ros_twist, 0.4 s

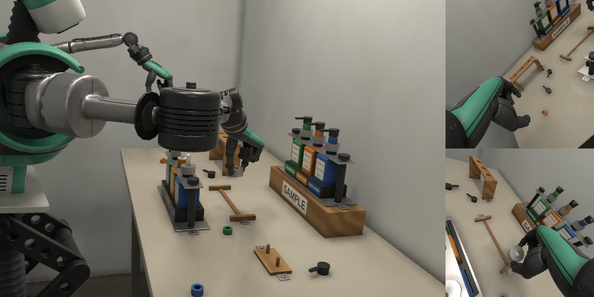R 537 -124 938, -3 10 -99, 94 33 0, 19, tips 15 23 124, 15 69 125, 7 45 63, -10 43 56, -22 42 51. L 515 378 1035, 0 0 -100, -91 42 0, 29, tips 16 -17 125, 15 -77 126, 6 -44 74, -10 -40 66, -21 -39 60. Base. Camera -45 -1045 1293, 48 83 -27, 87 -49 6

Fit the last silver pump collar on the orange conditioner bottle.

right_twist: {linear: {x: -0.108, y: 0.118, z: 0.086}, angular: {x: 0.00, y: 0.01, z: 1.14}}
right_gripper: {position: 0.005}
right_thumb: {thumb_x: 0.000, thumb_y: 0.000, thumb_z: 0.000}
right_index: {index_x: 0.000, index_y: 0.000, index_z: 0.000}
right_middle: {middle_x: 0.000, middle_y: 0.000, middle_z: 0.000}
right_ring: {ring_x: 0.000, ring_y: 0.000, ring_z: 0.000}
right_little: {little_x: 0.000, little_y: 0.000, little_z: 0.000}
left_twist: {linear: {x: 0.000, y: 0.000, z: 0.000}, angular: {x: 0.00, y: 0.00, z: 0.00}}
left_gripper: {position: 0.029}
left_thumb: {thumb_x: 0.000, thumb_y: 0.000, thumb_z: 0.000}
left_index: {index_x: 0.000, index_y: 0.000, index_z: 0.000}
left_middle: {middle_x: 0.000, middle_y: 0.000, middle_z: 0.000}
left_ring: {ring_x: 0.000, ring_y: 0.000, ring_z: 0.000}
left_little: {little_x: 0.000, little_y: 0.000, little_z: 0.000}
cmd_vel: {linear: {x: 0.000, y: 0.000}, angular: {z: 0.000}}
